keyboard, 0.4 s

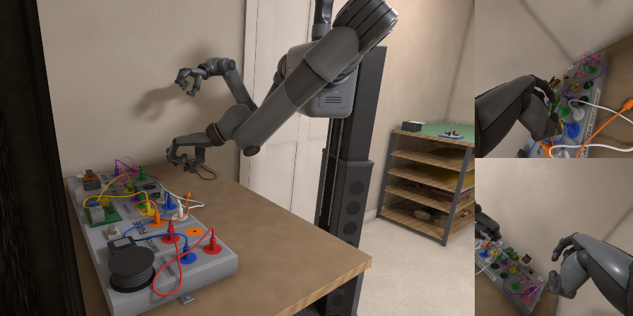R -200 73 1124, -32 83 -45, -52 -55 -65, 9, tips 17 29 108, 26 64 109, 6 44 75, -13 40 67. L -154 260 763, -36 93 -3, 92 36 -16, 9, tips 17 -29 108, 26 -64 109, 6 -44 75, -13 -41 67. Base. Camera 408, 1 28 96, 100 -4 0

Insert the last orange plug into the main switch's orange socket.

L> d2 f23 w51 i11 q8 l9
